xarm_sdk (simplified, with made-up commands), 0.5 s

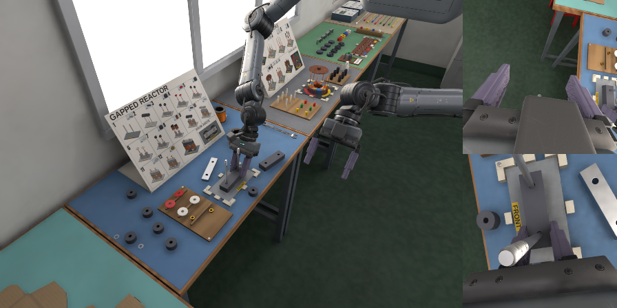R 534 -301 30, 48 3 -88, 0 -100 -3, 34. L 563 0 237, 71 1 -71, 0 -100 0, 94. Base. Camera 1183 131 799, -61 -44 -66, -57 82 -1
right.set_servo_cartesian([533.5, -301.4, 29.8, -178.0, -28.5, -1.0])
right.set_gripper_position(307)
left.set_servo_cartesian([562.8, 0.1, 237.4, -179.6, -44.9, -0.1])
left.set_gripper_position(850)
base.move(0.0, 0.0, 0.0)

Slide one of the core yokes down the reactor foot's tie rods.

right.set_servo_cartesian([533.5, -301.4, 24.8, -178.0, -28.5, -1.0])
right.set_gripper_position(443)
left.set_servo_cartesian([563.1, -0.1, 237.1, -179.7, -44.9, -0.1])
